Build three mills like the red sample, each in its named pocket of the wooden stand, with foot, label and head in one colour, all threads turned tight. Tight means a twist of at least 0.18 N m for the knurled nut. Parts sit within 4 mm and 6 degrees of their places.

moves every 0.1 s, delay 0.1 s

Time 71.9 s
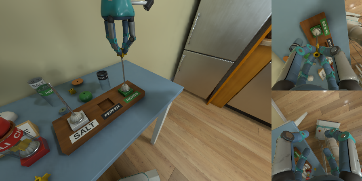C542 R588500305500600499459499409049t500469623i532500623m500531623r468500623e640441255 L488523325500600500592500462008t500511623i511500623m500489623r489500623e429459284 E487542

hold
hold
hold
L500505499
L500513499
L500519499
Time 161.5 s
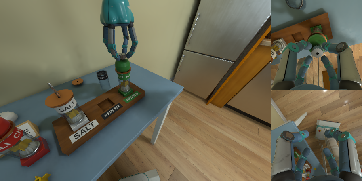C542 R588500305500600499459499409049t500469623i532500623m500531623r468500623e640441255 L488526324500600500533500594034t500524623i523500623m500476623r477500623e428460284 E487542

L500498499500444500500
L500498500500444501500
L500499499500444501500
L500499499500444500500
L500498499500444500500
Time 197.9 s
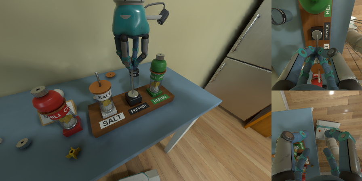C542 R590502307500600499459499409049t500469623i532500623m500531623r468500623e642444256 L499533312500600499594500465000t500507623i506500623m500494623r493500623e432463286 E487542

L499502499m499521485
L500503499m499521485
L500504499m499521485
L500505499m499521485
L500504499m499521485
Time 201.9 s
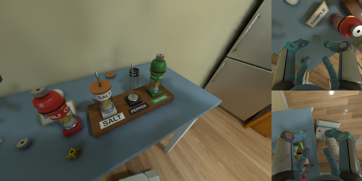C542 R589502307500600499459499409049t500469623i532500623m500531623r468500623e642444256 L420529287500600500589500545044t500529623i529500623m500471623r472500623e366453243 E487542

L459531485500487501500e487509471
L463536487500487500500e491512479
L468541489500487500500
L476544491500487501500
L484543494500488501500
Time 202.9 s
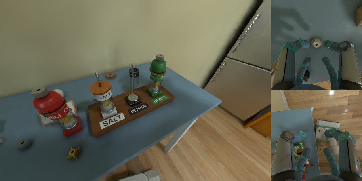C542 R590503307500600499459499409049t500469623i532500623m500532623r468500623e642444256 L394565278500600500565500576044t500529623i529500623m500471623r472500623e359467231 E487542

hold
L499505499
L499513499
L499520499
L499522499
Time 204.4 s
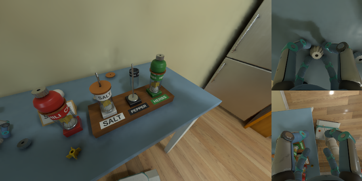C542 R590503307500600500459499409049t500469623i532500623m500531623r468500623e642444257 L394576278500600500564500576038t500525623i526500623m500474623r474500623e360474235 E487542

L500501499t500496498i494500497m500506497r506500497
Lt500493495i490500494m500511494r511500494
Lt500491495i487500493m500514493r513500493
Li488500494m500513494
Li489500495m500512495
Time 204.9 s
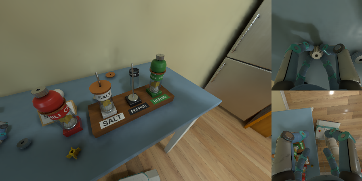C542 R590503307500600500459499409049t500469623i532500623m500531623r468500623e642444257 L394576278500600500565500576023t500518622i518500622m500481623r482500622e361474235 E487542

L500499499
L500492499
L501483500
L502470501500499500500
L504460501
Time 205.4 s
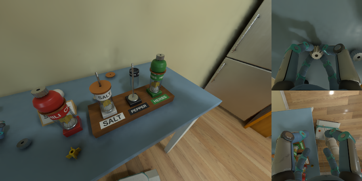C542 R590503307500600499459499409049t500469623i532500623m500531623r468500623e642444256 L394573278500600500565500576023t500517623i518500622m500481623r482500622e360472234 E487542

L509452503
L514450504500499500500
L521451507
L527454509500499500500e505481509
L532458511e508483517
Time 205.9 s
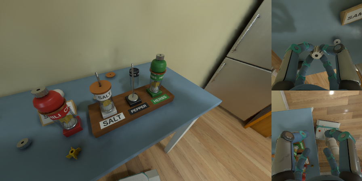C542 R590503307500600500459499409049t500469623i532500623m500531623r468500623e642444257 L400549280500600500563500577023t500517623i518500622m500481623r482500622e359460230 E487542

L536463512500499500500
L541468513
L544472515500499500500
L546477516
L547480516500499499500e527494540
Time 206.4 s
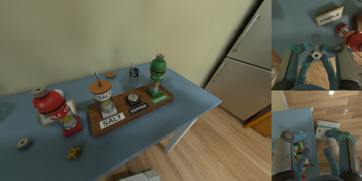C542 R590503307500600500459499409049t500469623i532500623m500531623r468500623e642444257 L420531286500600500562500578023t500517623i518500622m500481623r482500622e366454244 E487542

L548483516500499499500e531493540
L549486517
L550489517500499500500
L550490516
L550490517500499499500
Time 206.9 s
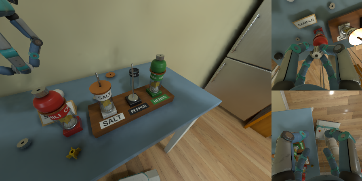C542 R590503307500600500459499409049t500469623i532500623m500531623r468500623e642444257 L447523295500600500561500579023t500517623i518500622m500481623r482500622e383452265 E487542

L550491517500499499500
L550492516
L550493516501499500500
L550493517501498500500e548497518
L550495516
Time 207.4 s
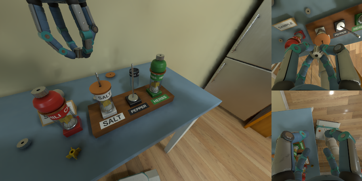C542 R590503307500600500459499409049t500469623i532500623m500532623r468500623e642444256 L474519304500600500559500580023t500517623i518500622m500481623r482500622e407452279 E487542

L548497515
L543500514
L531504510500499499500
L519506506
L508504503
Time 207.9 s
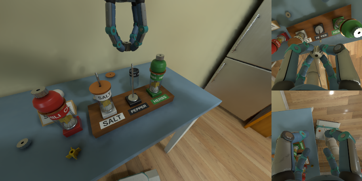C542 R590503307500600500459499409049t500469623i532500623m500531623r468500623e641444256 L497519312500600499558500582023t500517623i518500622m500481623r482500622e430454285 E487542

hold
hold
hold
hold
L499507498
L498515498
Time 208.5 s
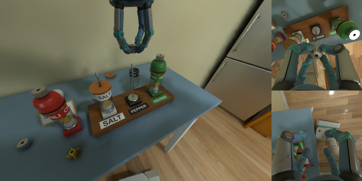C542 R590503307500600499459499409049t500469623i532500623m500531623r468500623e642444257 L499520313501600500558500582023t500517623i518500622m500481623r482500622e433455285 E487542

L498517498
L500515499
L501512499
L500508499
hold
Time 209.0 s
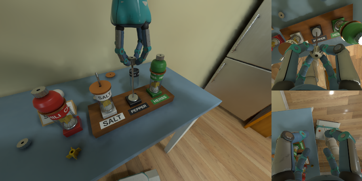C542 R590503307500600499459499409049t500469623i532500623m500531623r468500623e642444256 L499529312501600500558500582023t500517623i518500622m500481623r482500622e433459286 E487542

hold
hold
L500507499500500501500
L500516499
L500523499
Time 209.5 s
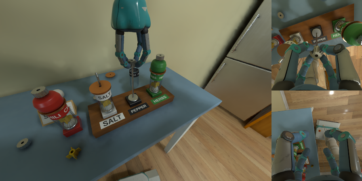C542 R590503307500600500459499409049t500469623i532500623m500531623r468500623e642444257 L499531312500600500558500582023t500517623i518500622m500481623r482500622e433461286 E487542

L500526500
L501527499
L500526499
L500520499
L500514499
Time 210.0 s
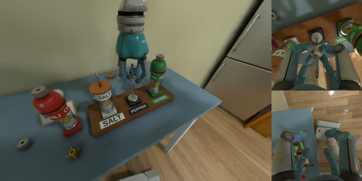C542 R590503307500600499459499409049t500469623i532500623m500531623r468500623e642444256 L499544312500600500558501582023t500517623i518500622m500481623r482500622e435469286 E487542

hold
L500501499
Lm499513494r511500495
hold
Lt500494498i492500497m500510496r509500497
Lt500498499i497500499m500503499r503500499
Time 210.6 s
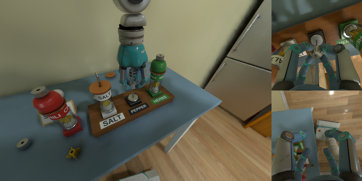C542 R590503307500600499459499409049t500469623i532500623m500531623r468500623e642444256 L499549312500600500558500582023t500517623i518500622m500481623r482500622e435471286 E487542

Lt500501500i501500500m500499500r499500500
Lt500502500i502500500m500498500r498500500
Lt500503500i503500500m500497500r497500500
Lt500504500i504500500m500496500r496500500
L500497500t500508500i507500500m500493500r493500500
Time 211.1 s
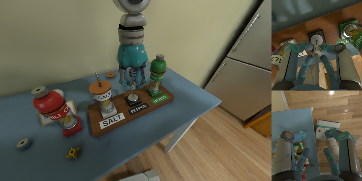C542 R590503307500600499459499409049t500469623i532500623m500531623r468500623e642444256 L499549312500600500558500582029t500521623i521500623m500478623r479500623e435471286 E487542

L500491500i507500500
L500482499500502500500t500505500r495500500
L500469499500506500500
L500458500500510500500
L501451499500513500500m500499500
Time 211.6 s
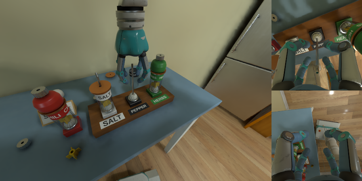C542 R590503307500600499459499409049t500469623i532500623m500531623r468500623e642444256 L499539312500600500562500578043t500528623i528500623m500472623r472500623e434467286 E487542

L500448498500514500500
L498450493500513500500
L496457486500512500500
L493476475500512500500
L491495466500511500500
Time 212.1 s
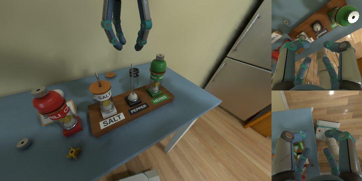C542 R590503307500600499459499409049t500469623i532500623m500531623r468500623e642444256 L498515308500600500579500561044t500528623i528500623m500471623r472500623e430453285 E487542

L489513461500512500500
L487525460500513500500
L484532462499514500500
L481534464499514500500
L477534468500514500500
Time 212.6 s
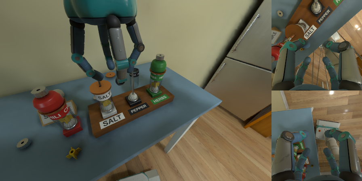C542 R590503307500600499459499409049t500469623i532500623m500531623r468500623e642444257 L490526288500600500592500540044t500528623i528500623m500471623r472500623e420455284 E487542

L472533472500514500500
L468533476500514500500e475515494
L465533479500514500500e474515492
L463533483500514500500e471516490
L463533485500514500500
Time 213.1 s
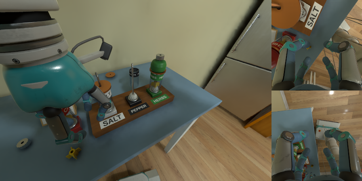C542 R590502307500600500459499409049t500469623i532500623m500531623r468500623e642444257 L473545275500600500599500514044t500528623i528500623m500471623r472500623e408463281 E487542

L467534487500513500500
L473533489500512500500
L482527493500509501500
L490519496500506501500
L497509498500503500500
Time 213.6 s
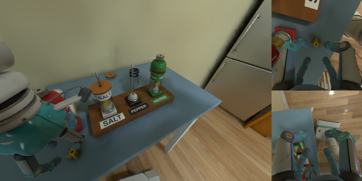C542 R590503307500600499459499409049t500469623i532500623m500531623r468500623e642444257 L459562270500600500600500494044t500528623i528500623m500471623r472500623e396473276 E487542

L500502499
hold
hold
L500505500t500495500i496500500m500505500r505500500
L499511500
L499517499t500498500i498500500m500502500r502500500
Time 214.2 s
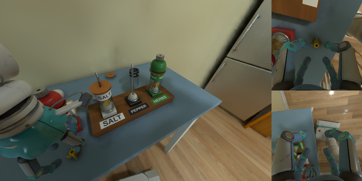C542 R590503307500600500459499409049t500469623i532500623m500531623r468500623e642444257 L458565270500600500600500492042t500527623i528500623m500472623r472500623e395476275 E487542

L500519499t500496498i494500498m500506498r506500498
L500515500t500499500i498500500m500501500r501500500e505510501
L500509500t500497499i496500499m500505499r505500499
L500504500t500495498i493500497m500508497r508500497
L500501499t500501501i501500501m500499501r499500501
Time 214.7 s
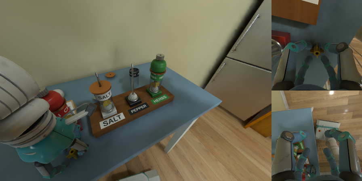C542 R590503307500600499459499409049t500469623i532500623m500531623r468500623e642444257 L458573270500600500600500492032t500523622i523500622m500477622r478500622e397481275 E487542

hold
hold
Lt500497501i498500501m500503501r503500501
L500499500500501500500t500495500i496500500m500505500r505500500
Lt500494500i495500500r506500500
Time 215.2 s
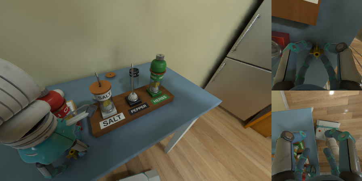C542 R590503307500600500459499409049t500469623i532500623m500531623r468500623e642444257 L458574270500600500600500492032t500523623i523500623m500477623r478500623e397482275 E487542

L500498500500500500500t500494500i495500500m500506500r506500500
Lt500495500i495500500m500505500r506500500
L500499499t500494500i495500500m500505500r506500500
Lt500494500i495500500m500506500r506500500
Lt500494500i495500500m500506500r506500500
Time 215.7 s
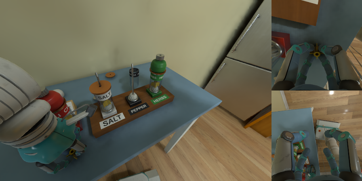C542 R590503307500600500459499409049t500469623i532500623m500531623r468500623e642444257 L458573270500600500600500491015t500514623i516500623m500485623r486500624e397482275 E487542

Lt500499500i495500500m500502500r506500500
Lt500497498i497500498m500505497r504500497
L500499500t500492496i491500495m500511494r510500494
L500498500t500488493i485500491m500517490r516500490
L500492500t500487493i483500490m500518490r517500490
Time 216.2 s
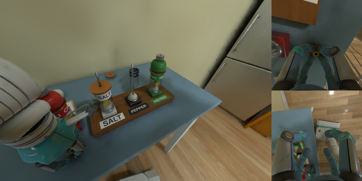C542 R590503307500600500459499409049t500469623i532500623m500531623r468500623e642444257 L458573270500600500600500491010t500511624i513500623m500487624r490500624e397482275 E487542

L501483500500499500500i483500490m500519489
L504472501500497500500t500490494i483500490r515500491
L510464502500496500500m500518490
L518459506500495500500
L526459509500495500500
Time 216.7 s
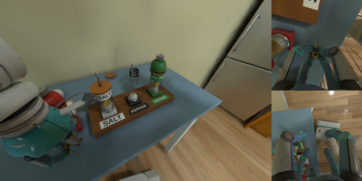C542 R590503307500600499459499409049t500469623i532500623m500531623r468500623e642444257 L459565270500600500600500494008t500509623i513500623m500488624r491500623e396475276 E487542

L533462511500495500500e527476514
L537465513500494500500e531479513
L537466516500494500500
L536467518500494500500
L533467523500494500500
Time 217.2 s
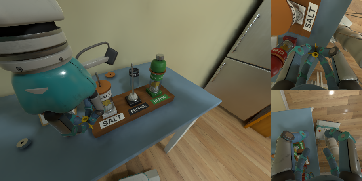C542 R590503307500600499459499409049t500469623i532500623m500531623r468500623e641444257 L477543277500600500600500505008t500509623i513500623m500487624r491500623e410463282 E487542

L529467527500494500500i483499490m501519489r515499491
L524467531500494500500
L520468534500494500500i483499490m501519489r515499491
L516469537500495500500i483499490m501519489r515499491
L513470539501495500500i483499490m501519489r514499491
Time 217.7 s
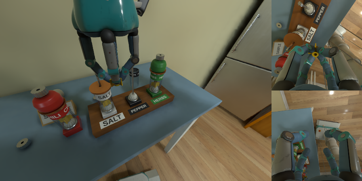C542 R589503307500600500459499409049t500469623i532500623m500531623r468500623e642444257 L492526292500600499599501517008t500509623i513500623m500488624r491500623e422455284 E487542

L511475537501495500500i483499490m501519489r514499491
L509482534500495499500i483498490m502519489r514498491
L507494524500496500500i483498490m502519489r514498492
L504503514i483498490m502519489r514498492
L502505505501499500500i483498490m502519489r514498492
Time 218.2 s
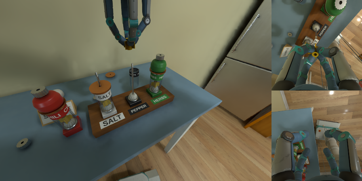C542 R590503307500600500459499409049t500469623i532500623m500531623r468500623e642444257 L498515310500600499597500525008t500509623i513500623m500488624r491500623e431453285 E487542

Li483498490m502519489r514498492
Lt501491495i483498490m502519489r514498492
Li483498490m502519489r514498492
L500500500t501491495i483498490m502519489r514498492
L501506499t501491495i483498490m502519489r514498492
